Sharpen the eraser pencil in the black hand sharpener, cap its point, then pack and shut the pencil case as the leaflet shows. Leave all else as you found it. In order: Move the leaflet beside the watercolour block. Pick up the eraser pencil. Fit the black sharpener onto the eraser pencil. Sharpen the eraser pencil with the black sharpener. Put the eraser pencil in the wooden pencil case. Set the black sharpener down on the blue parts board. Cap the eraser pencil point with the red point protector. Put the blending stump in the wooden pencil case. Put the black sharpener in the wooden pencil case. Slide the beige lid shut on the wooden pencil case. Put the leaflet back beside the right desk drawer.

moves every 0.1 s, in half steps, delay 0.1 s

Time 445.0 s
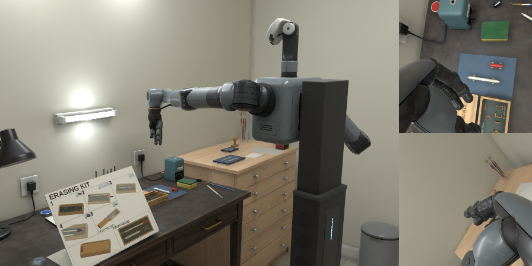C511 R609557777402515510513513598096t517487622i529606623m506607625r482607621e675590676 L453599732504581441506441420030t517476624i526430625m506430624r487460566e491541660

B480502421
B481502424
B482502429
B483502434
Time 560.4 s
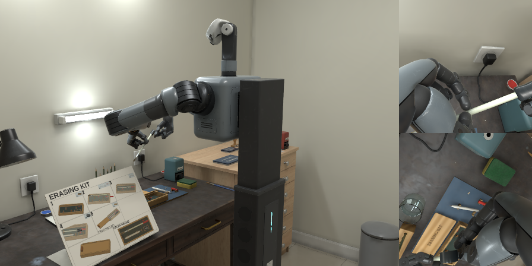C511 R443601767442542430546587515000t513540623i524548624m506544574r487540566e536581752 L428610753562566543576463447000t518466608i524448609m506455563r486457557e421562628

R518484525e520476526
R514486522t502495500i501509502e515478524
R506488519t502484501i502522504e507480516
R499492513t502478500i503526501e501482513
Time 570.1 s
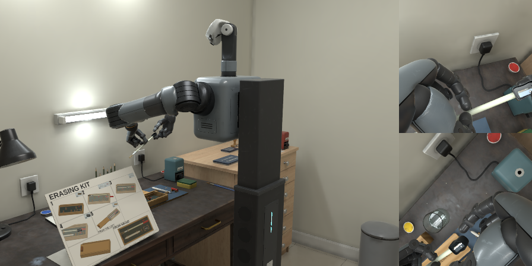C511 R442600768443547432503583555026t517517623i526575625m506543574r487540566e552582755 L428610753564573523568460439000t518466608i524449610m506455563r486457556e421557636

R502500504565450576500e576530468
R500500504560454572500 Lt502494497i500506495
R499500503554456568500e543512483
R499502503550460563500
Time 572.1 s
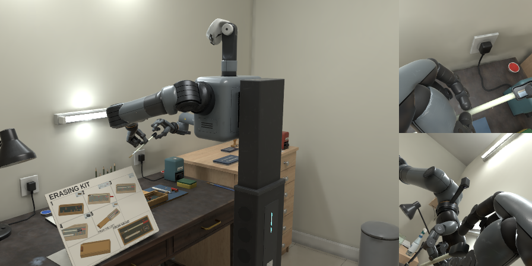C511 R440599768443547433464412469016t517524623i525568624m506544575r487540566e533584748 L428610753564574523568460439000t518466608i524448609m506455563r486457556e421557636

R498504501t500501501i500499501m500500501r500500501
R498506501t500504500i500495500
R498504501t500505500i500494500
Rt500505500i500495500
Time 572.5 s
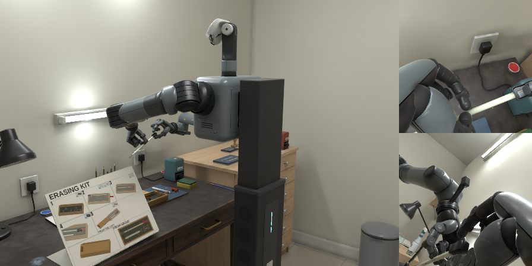C511 R440599769443547433463412469012t517526624i525566625m506544575r487540567e533583748 L428610753564574523568460439000t518466608i524448609m506455563r486457556e421557636

Rt500504500i500495500
Rt500504500i500494500
Rt500504500i500495500
Rt500505500i500494500
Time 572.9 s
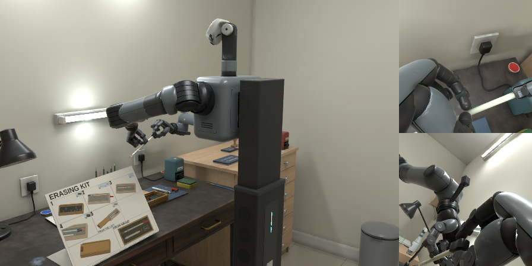C511 R440600769443547433463412469003t517531624i525559625m506544575r487540567e532583748 L428610753564574523568460439000t518466608i524448609m506455563r486457556e421557636

Rt500505500i500494500
Rt500502499i500496499
Rt501507497i499492496m500500499r500500499
Rt502514495i499488494m500500497r500500497
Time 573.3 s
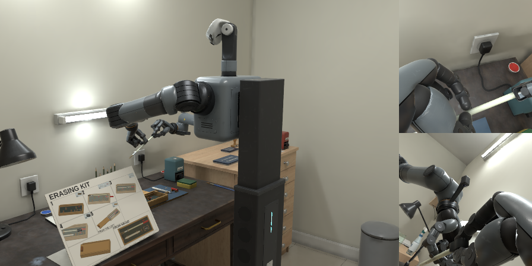C511 R440600769443547433463412469000t516534624i524555626m506544575r487540567e532583748 L428610753564574523568460439000t518466608i524448609m506455563r486457556e421557636

Rt503516494i499486493
R499500498t503515495m500500497r500500497
R495504494499502498500m500500497r500500497
R495508494489510485500m500500497r500500497
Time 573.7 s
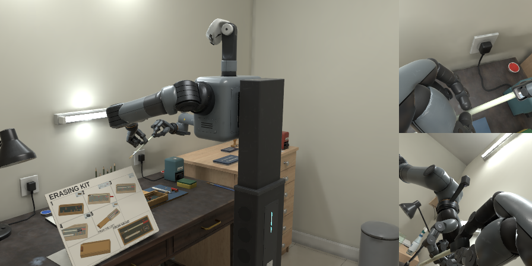C511 R440600769443547433463412469000t515536623i524553624m506544572r487541563e532583748 L428610753564574523568460439000t518466608i524448609m506455563r486457556e421557636

R500510496466528458500t505515495m500500497r500500497 Lt501493497i499506496
R504508498446544439500 Lt501492496i499507495r500500501
R505504498439550431500m500500497r500501497 Lt501491496i499509495
R505500498439550433500 Lt502490495i499510493
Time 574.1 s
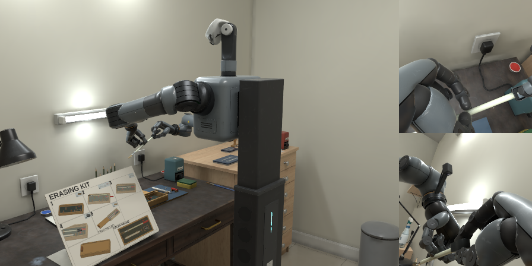C511 R439602768444548433437423498000t514536623i524552624m506544568r487541560e544593742 L428611753564573523568459439000t517465608i524448609m506455563r486457556e421557636

R503500497446544439500m500500497r500501498 Lt502489495i499511493
R500500496451540443500 Lt503488494i499512491
R499500494451540445500
R502500495454540446500e527496506
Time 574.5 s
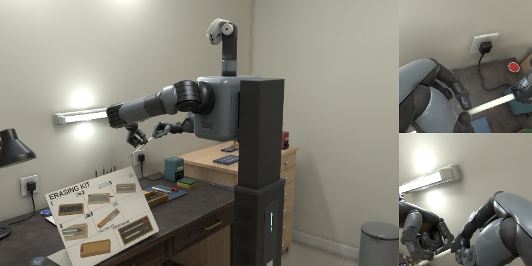C511 R440602768444547432417469547000t514536623i524552624m506544565r487542557e561597740 L428610753564573523568459439000t517465608i524448610m506455563r486457557e421557636

R501498493451540443500
R499498494445542437500
R498500495442546429500t507515495m500501499r500501499
R498500495439550427500
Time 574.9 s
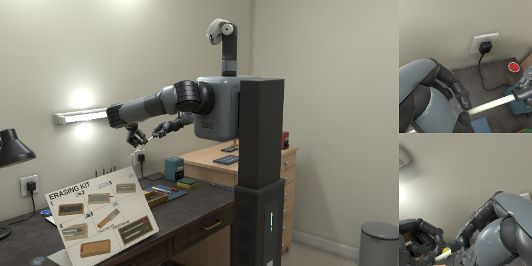C511 R441601767444546432435526571000t514536623i524552624m506544564r487542557e563595742 L428610753564574523568460439000t517465608i524448610m506455563r486457557e421557636

R498500495439550427500
R498498495439548427500
R497498493439548427500
R497500493441548426500
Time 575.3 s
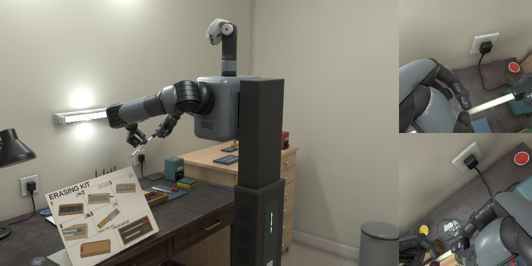C511 R441601767442546432491579561000t515536623i524553624m506545563r486543556e550590748 L428610753564574523568460439000t517465607i524448610m506455563r486457557e421557636

R497500493445542430500e431440531
R498500495466524458500e467452528
R501500497489508485500
hold
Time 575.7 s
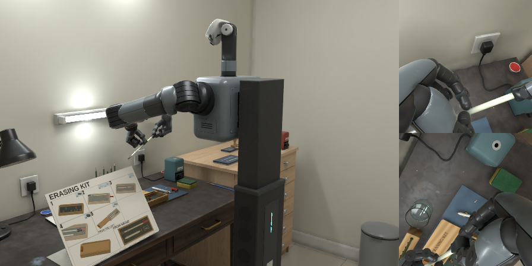C511 R440601767443547433543587524000t515536623i524553624m506545563r486543556e537580753 L427611753564573523568459439000t517464607i524448610m506455563r486457557e421557636

hold
R498502496501498502500
R497502499504496505500t505511497i499490496e512496508
R500502500505494506500t502504499i500497499
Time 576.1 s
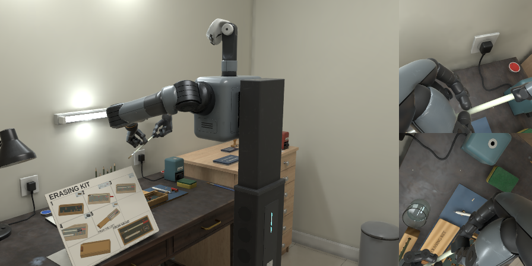C511 R441601767443547433543587524000t515536623i524553624m506545563r486543556e537579753 L428610753564574523568459439000t517464607i524448610m506455563r486457557e421557636

R502500499505496506500t500499500i500501500
R502500499504496505500t500499500i500501500
R500498500503496503500t500498500i500502500
R500500500502498504500t500498500i500502500
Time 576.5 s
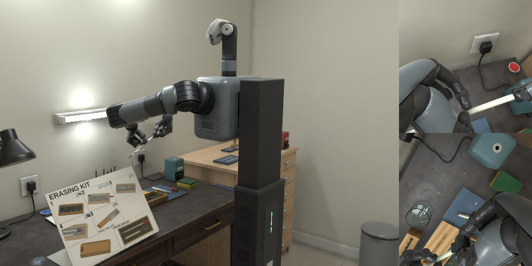C511 R441601767443547432539588528000t515534623i524554624m506545563r486543556e539579755 L428610753564574523568460439000t517464607i524448610m506455563r486457557e421557636

R501498502502498504500t501495500i501508500m500500502r500499502 Lt502492497i499510493
R504498505504498505500t502489500i502515500m500499505r500499505 Lt502495499i499507495r500500499
R504498505509494509500t502485500i502518500m500500506r500497506 Lt502495498
R503498501522482525500t501489500m500500506r500498506
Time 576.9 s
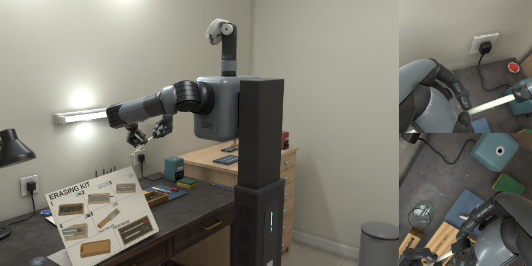C511 R441601768443547432536588531009t516528623i525563624m506545566r487542558e540579755 L428610753564573523568460439000t517465608i524448610m506455563r486457557e421557636

R500496500537470545500m500500505r500499505
R500498500551460560500i500502501m500499505
R501498502558454571500r500500502
R503500501562450575500
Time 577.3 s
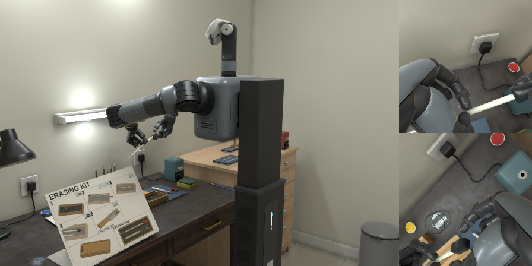C511 R441601768443547432500582557026t517517623i526575625m506544573r487540565e551584753 L428610753564573523568460439000t517465608i524448610m506455563r486457556e421557636

R502502504562450575500
R500502504560452572500e558522474
R500502504557456569500e546506490
R500502504550460563500
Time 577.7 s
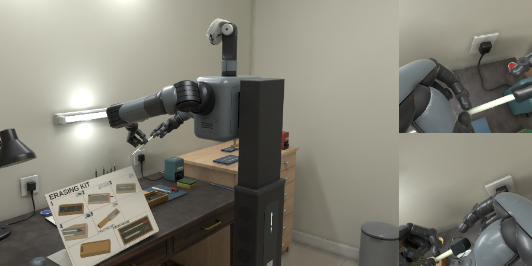C511 R441601768444548432439533572026t516517623i526576625m506544575r487540566e565591747 L428610753564574523568460439000t517465608i524448610m506455563r486457556e421557636

R500502504545464557500
R498500505543466553500
R497500503544464555500
R497500503547464556500e427530465
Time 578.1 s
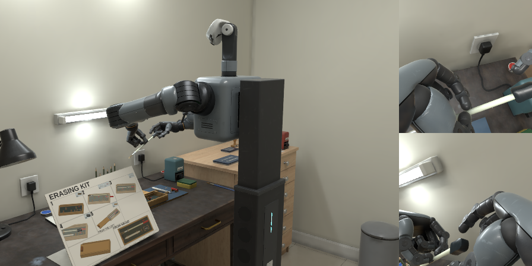C511 R441601769444548432418477552026t516517623i526576625m506544575r487540566e567592746 L428610753564574523568460439000t517465608i524448610m506455563r486457556e421557636

R498500501549462557500e409520468
R497500497555454563500
R494498496559450568500t500503501i499496500
R494496496555456563500t501502500i500497499
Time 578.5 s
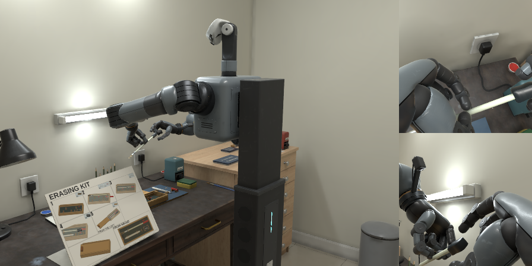C511 R441601769443547433430429510026t516517623i526575625m506544575r487540566e549595741 L428610753564574523568460439000t517465608i524448610m506455563r486457556e421556636

R496494495544464550500t501508499i500491498m500500498r500501499
R498494496526478528500t500501500i500498500m500500501r500500501
Rt500505499i500495499m500500499r500501500
Rt499499501i500503501m500500501r500500501
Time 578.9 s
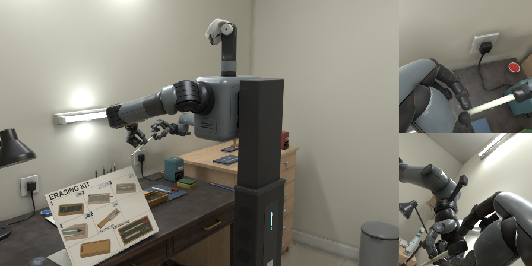C511 R439600769442546433464412471017t517522623i526569624m506544574r487540566e533584748 L428611753564574523568460439000t517465608i524448610m506455563r486457556e421557636

R503500501
Ri500503501
hold
R500502500
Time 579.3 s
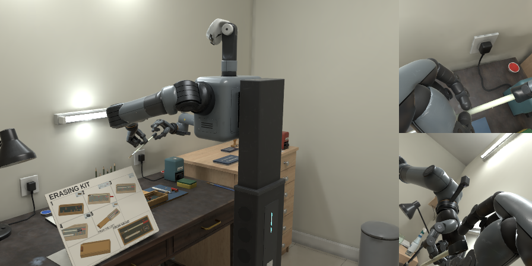C511 R440599769443547433464412470019t516521624i526571625m506544575r487540567e533583748 L428610753564574523568460439000t517465608i524448610m506455563r486457556e421557636

hold
R501500502
hold
hold
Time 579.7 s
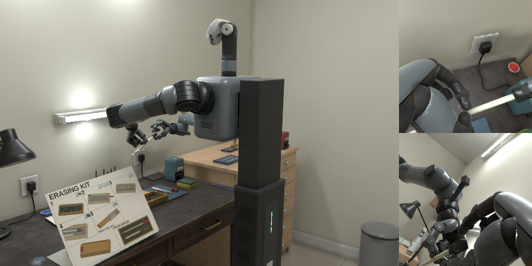C511 R440600769443547433463412470019t516521624i526571625m506544575r487540567e532583748 L428610753564574523568460439000t517465608i524448610m506455563r486457556e421557636

Rt501503500i500499500
R501500497t500506500i499494500
R502500495t500507500
Rt500506500i499494500
Rt500505500i499494500
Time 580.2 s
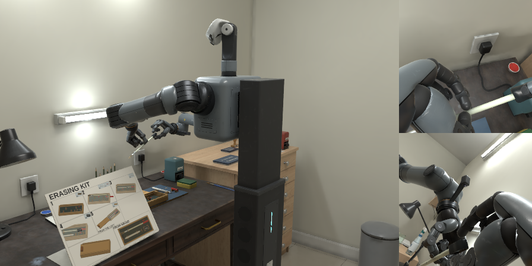C511 R440600768443547433463412470012t517526624i525567625m506544575r487540567e533583748 L428610753564574523568460439000t517465608i524448610m506455563r486457556e421557636

Rt500505500i499494500
Rt500505500i499494500
Rt500506500i499494500
Rt500502499i499496499
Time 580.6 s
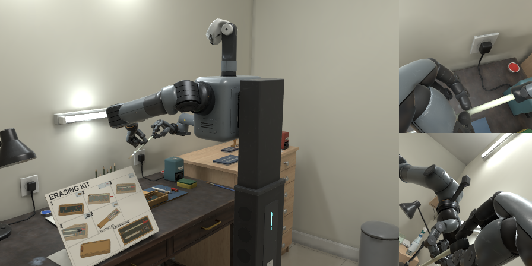C511 R440600768443547433463412470003t517532624i525560625m506544575r487540567e533584748 L428610753564574523568460439000t517465608i524448610m506455563r486457556e421557636

Rt501506498i499493497m500500499r500500499
Rt502514496i499487495m500500497r500500497
Rt502516495i499486495
R499500498m500500497r500500497
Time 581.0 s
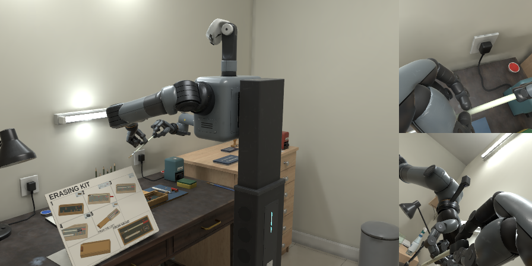C511 R440600768443547433463412470000t516536623i524555624m506544574r487540565e533584748 L428610753564574523568460439000t517465608i524448610m506455563r486457556e421557636

R498502495499500498500i499486494m500500497r500500497
R494506492494506492500m500500497r500500497
R496510495475522468500t504514495i499485493m500500497r500500497 Lt503494498i500508494
R502510499452540442500m500500497r500500497 Lt503493497i499509493r500500501
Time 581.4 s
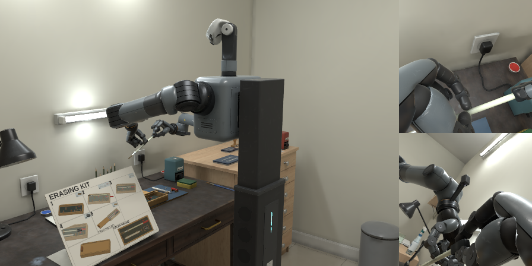C511 R439600768443547433460413472000t515538623i524555625m506544570r487540561e534585747 L428611753564574523568459439000t517465608i524448610m506455563r486457556e421557636

R506508499440548430500m500500497 Lt503492497i499510493
R506504499439550431500m500500497r500501498e602540474 Lt502491496i499511492
R504502498446548437500 Lt503490495i499512491
R500502496450542441500t505514495m500501498r500501499 Lt503489494i499513490
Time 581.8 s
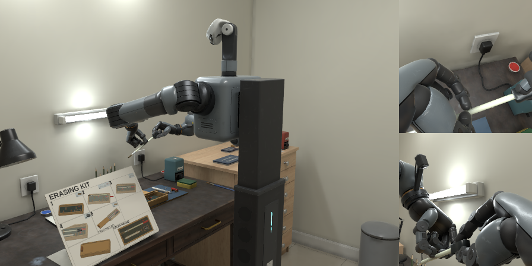C511 R440602768444548432423441522000t515538623i524555624m506544566r487541558e553596740 L428611753564574523568459439000t518465608i524448610m506455563r486457557e421557636

R500500496451540445500e552494508
R500500496454540446500m500501499r500501499e529498500
R499500494453538444500
R501502493449542440500
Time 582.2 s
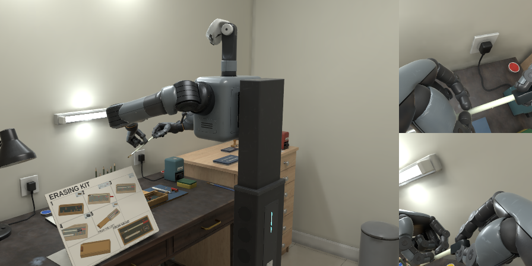C511 R440602768443547432421491560000t515538623i524555624m506545564r487542557e565596741 L428610753564573523568459439000t518465608i524448610m506455563r486457557e421557636

R501502493443546431500
R499500494440548428500
R498500495439550427500
R498500495439548427500
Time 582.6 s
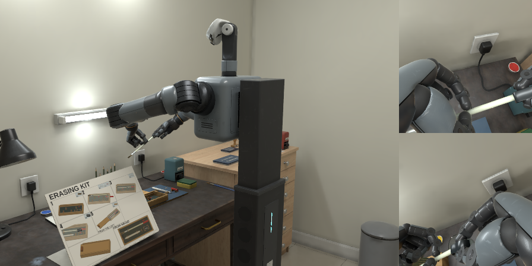C511 R441602767443546432456552573000t515538623i524555624m506545564r486542557e560593745 L428610753564574523568460439000t517465608i524448610m506455563r486457557e421557636

R499498492438548425500
R499500492438548425500
R499502492441546426500e423442530
R499500494460530450500e455448531
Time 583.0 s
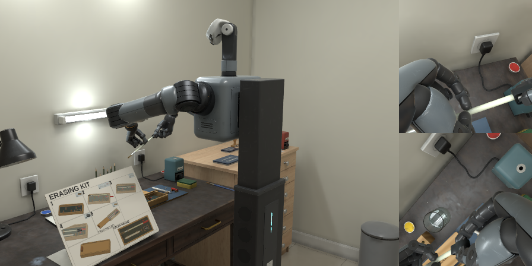C511 R441602767442546433520588543000t515538623i524555624m506545564r486542557e543586750 L428610753564574523568460439000t518465608i524448610m506455563r486457557e421557636

R499498498484510479500
R500500496t507514496i499485494
hold
hold
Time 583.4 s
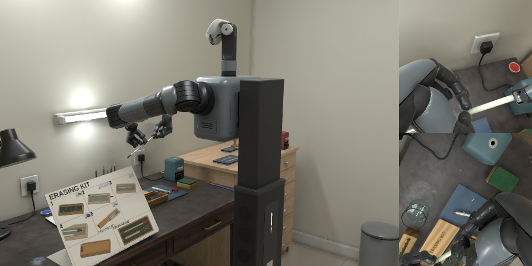C511 R441602767443547433544587523000t515538623i524555624m506545564r486542557e537580754 L428611753564574523568459439000t517465607i524448610m506455563r486457557e421557636

R498502496501498502500
R499502498504496505500t505512496i499487494e512496508
R500502500505496506500t502505499i500494498
R500500500505496506500t500499500i500501500
